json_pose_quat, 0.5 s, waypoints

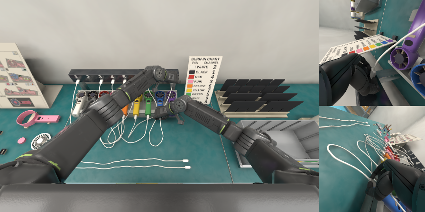R 470 -4 49, 14 5 -99, -2 100 4, 3, tips 14 28 91, 15 48 93, 6 38 52, -8 36 47, -18 35 43. L 677 -75 142, 62 -4 -78, 8 100 2, 12, tips 14 -22 90, 14 -58 92, 6 -36 63, -9 -34 56, -18 -33 50. Base. Head 0 56. Camera 126 -1 695, 56 0 -83, 0 -100 0
{"right": {"position": [0.470, -0.004, 0.049], "rotation": [0.071, -0.007, 0.997, 0.023], "gripper": 0.003, "thumb": [0.014, 0.028, 0.091], "index": [0.015, 0.048, 0.093], "middle": [0.006, 0.038, 0.052], "ring": [-0.008, 0.036, 0.047], "little": [-0.018, 0.035, 0.043]}, "left": {"position": [0.677, -0.075, 0.142], "rotation": [0.331, 0.040, 0.943, -0.005], "gripper": 0.012, "thumb": [0.014, -0.022, 0.090], "index": [0.014, -0.058, 0.092], "middle": [0.006, -0.036, 0.063], "ring": [-0.009, -0.034, 0.056], "little": [-0.018, -0.033, 0.050]}, "base": [0.000, 0.000, 0.000], "head": [0.000, 0.976]}

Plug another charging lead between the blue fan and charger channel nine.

{"right": {"position": [0.476, -0.003, 0.049], "gripper": 0.000, "thumb": [0.016, 0.041, 0.084], "index": [0.018, 0.036, 0.084]}, "left": {"position": [0.676, -0.075, 0.142], "gripper": 0.013, "index": [0.015, -0.058, 0.092], "ring": [-0.009, -0.034, 0.055]}}
